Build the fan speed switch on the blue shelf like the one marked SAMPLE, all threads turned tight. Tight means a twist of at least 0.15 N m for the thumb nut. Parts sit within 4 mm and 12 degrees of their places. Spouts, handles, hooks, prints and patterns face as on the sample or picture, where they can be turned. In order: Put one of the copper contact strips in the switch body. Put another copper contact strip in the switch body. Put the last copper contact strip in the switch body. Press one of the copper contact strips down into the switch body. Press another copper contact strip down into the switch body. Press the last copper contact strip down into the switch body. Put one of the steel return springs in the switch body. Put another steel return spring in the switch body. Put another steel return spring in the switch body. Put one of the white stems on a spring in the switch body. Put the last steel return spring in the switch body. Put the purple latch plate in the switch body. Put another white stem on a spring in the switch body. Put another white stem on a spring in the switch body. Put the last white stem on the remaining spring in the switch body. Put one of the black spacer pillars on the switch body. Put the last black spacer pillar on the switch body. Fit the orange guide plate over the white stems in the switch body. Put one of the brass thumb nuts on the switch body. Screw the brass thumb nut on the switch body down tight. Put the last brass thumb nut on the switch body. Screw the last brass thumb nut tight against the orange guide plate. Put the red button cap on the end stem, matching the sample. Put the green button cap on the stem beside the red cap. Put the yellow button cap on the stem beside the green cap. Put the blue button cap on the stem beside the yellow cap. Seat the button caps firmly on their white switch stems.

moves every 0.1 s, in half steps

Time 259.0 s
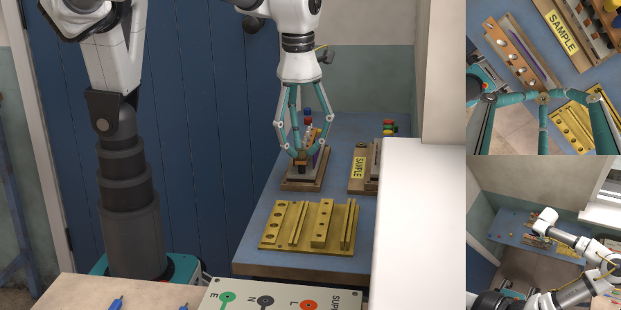C524 R525621521500600500516500401022t500483699i515508699m484508699e458519466

Rt500499500i502501500
hold
Rt500499499m500501499
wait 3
R498490502498488500500t500499501i501501500m499500501
R498484502498470500500
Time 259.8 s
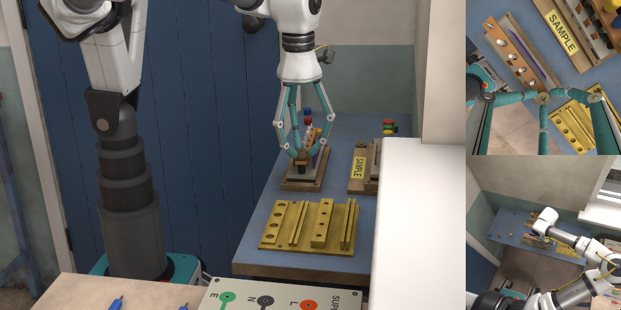C524 R525621521500600500518500402025t500481698i517509699m484510699e458519466

R498484504500434500500t500499501m499501501
R498488504500402500500t500499500e492510492
R498494502500378500500t500499500m499500500e496512494
R500496502498368500500m499500500
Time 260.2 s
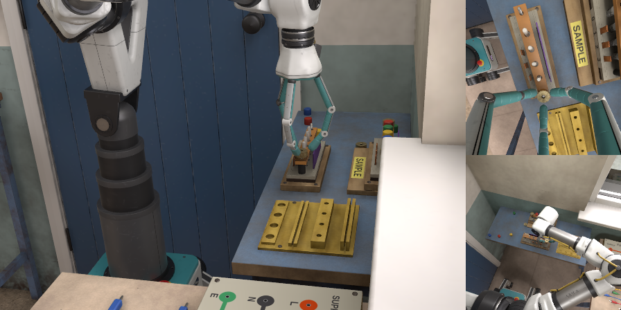C524 R525619521500600500558500419028t500480699i518510699m483510699e457519466

R500498502498362500500
R500498502500362500500e496512494
R500498502500360500500
R498498502500362500500
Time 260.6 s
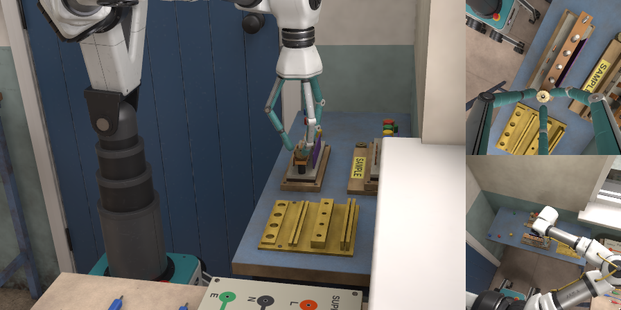C524 R526619521500600500596500471028t500480699i518510699m482510699e457521465

R498498502500360500500e496514494
R498498502500362500500
R498496504500360500500e496506496
R498498504498362500500
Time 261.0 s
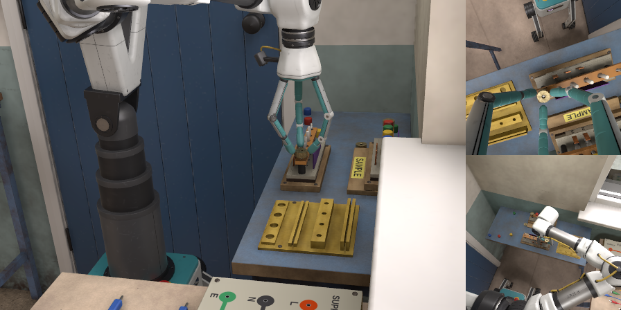C524 R525619521500600501585500553028t500480699i518510699m482510699e457523464

R498498504498360500500
R500498502498360500500e500514496
R500498502500360500500
R500496502500362498500e494506496
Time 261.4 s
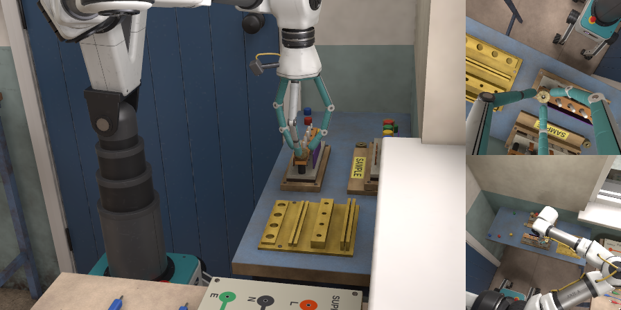C524 R525619521500600500533500594028t500480699i518510699m482510699e457524464

R498498502500362500500
R498498502500362500500
R498498502498360500500e496514494
R500498502500360498500
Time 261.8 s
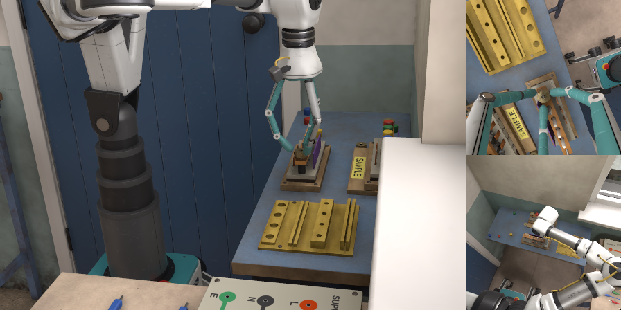C524 R525619521500600500451500587028t500480699i518510699m482510699e457526464

R498496502500360498500e494506496
R498498502498362500500
R498498504498362500500
R498498504498362500500e498512496
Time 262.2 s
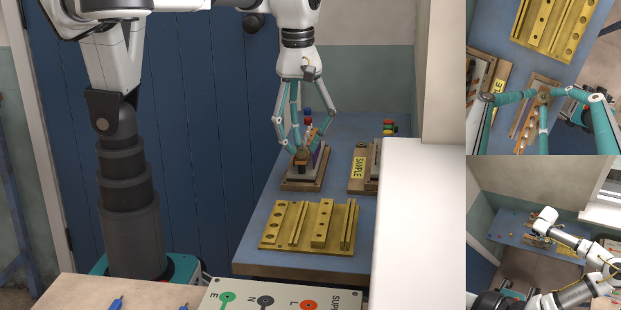C524 R525619521500600500404500529028t500480699i518510699m482510699e457527463

R500498502500362500500
R500498502500366500500e496510496
R498504502500390500500
R498512502500418500500
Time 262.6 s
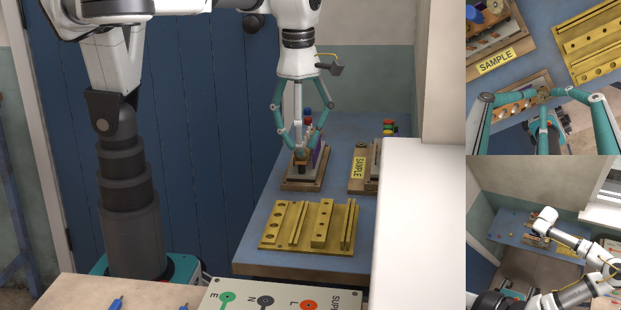C524 R525619521500600500409500459028t500480699i518510699m482510699e457528463

R498510502500452500500
hold
hold
hold
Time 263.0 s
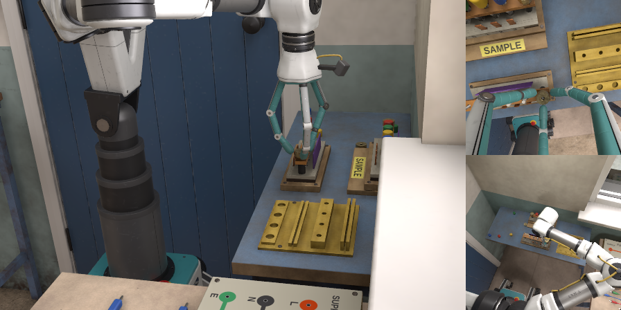C524 R525621521500600500419500441028t500480699i518510699m482510699e457529463

hold
hold
Rt500504500i496498500m504498500
hold
Rt500504500i496498500m504498500
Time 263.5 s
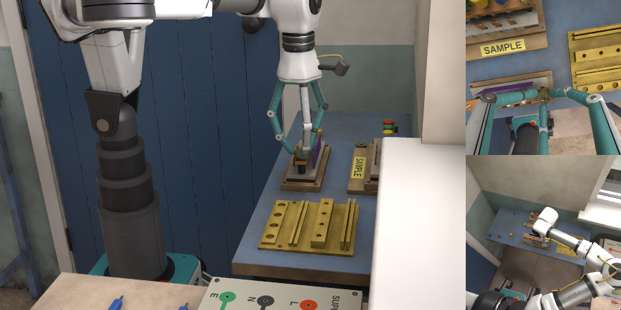C524 R525621521500600500419500441022t500483700i515508700m485509700e457529463

Rt500499500i496498500m504497500
Rt500499500i499500500m501500500
Rt500506498i493496497m508496497
Rt500513496i485491494m515491494
Rt500518494i479488491m521488491
R498498504500524498500m521488491
R498498504500566500500t500515495e500494502
R498498504500606500500i480490492
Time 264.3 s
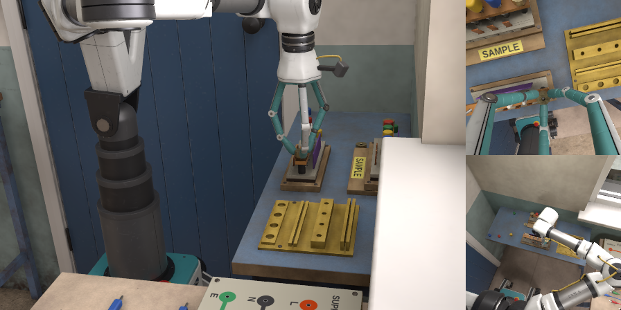C524 R525621521500600500413500451018t500485699i513506699m487508699e457529463

R498498504500630500500i479491491m520487491
R500498502500640500500e500494502
R500498502500644500500
R500498502500646500500
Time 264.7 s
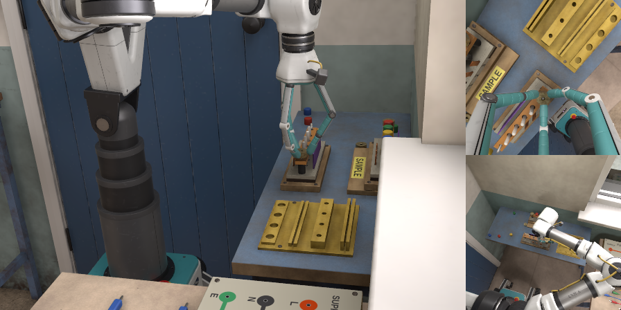C524 R525621521500600500401500511017t500485698i513507699m487508699e458528463

R500498504500646500500e498496500
R500498502500646500500
R500496502500646500500e496492500
R500498502500646500500i478492491m520486491
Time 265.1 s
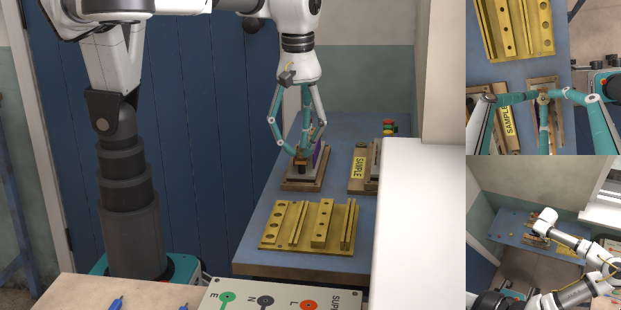C524 R525621521500600500447500585017t500485698i513507699m487508699e458527463

R500498502500646500500e498490502
R500498502500646500500
R500498502500646500500
R500498502500646500500e496492500
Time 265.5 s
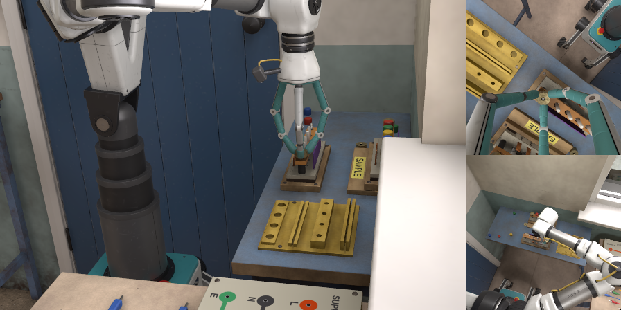C524 R525621522500600500523500597018t500485698i513507699m487508699e458526464

R500498502500646500500
R500498502500646500500
R500498502500646500500e500494502
R500498502500646500500
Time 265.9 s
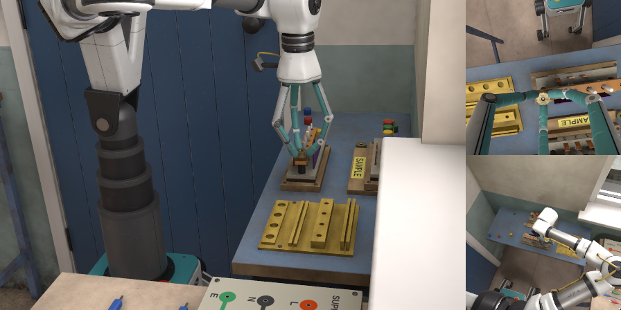C524 R525621522500600500586500551018t500485698i513507699m487508699e458524464

R500498502500646500500
R500498500500646500500m520488491e496492500
R498498500500646500500
R498496500500646500500
